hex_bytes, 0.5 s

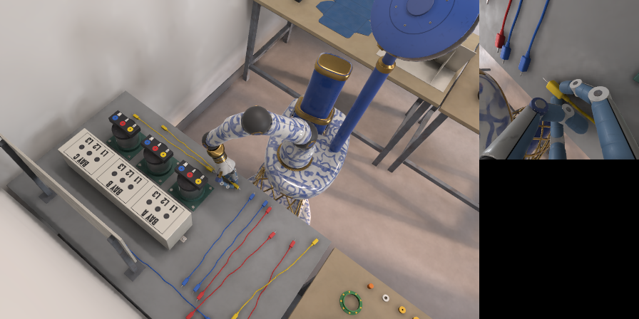R 99 1469 684, 43 82 -37, -62 57 54, 19, tips 0 28 102, 12 2 145, -12 2 144. Base. Camera 1488, 7 87 48, 100 -8 0

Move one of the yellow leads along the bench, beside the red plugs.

80079C7247CD7F27F7F7F8007FF7E8800800800800800800800800800
